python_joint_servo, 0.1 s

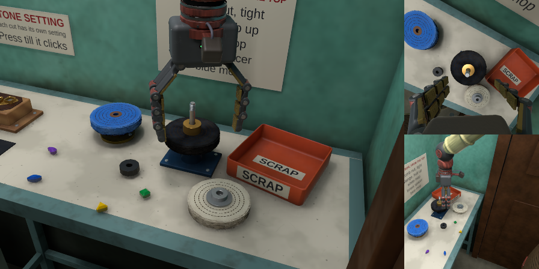R joints -3 34 23 74 0 48 -44, 712 32 94, 0 0 -100, 73 -69 0, 114. Torso joints 263. Camera 292 -268 424, 68 48 -55, 59 -81 3
arm.servo_j([-0.046, 0.599, 0.395, 1.294, 0.000, 0.845, -0.768])
arm.gripper.move(0.114)
torso.move(0.263)

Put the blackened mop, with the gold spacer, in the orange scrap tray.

arm.servo_j([-0.079, 0.648, 0.379, 1.241, 0.005, 0.862, -0.738])
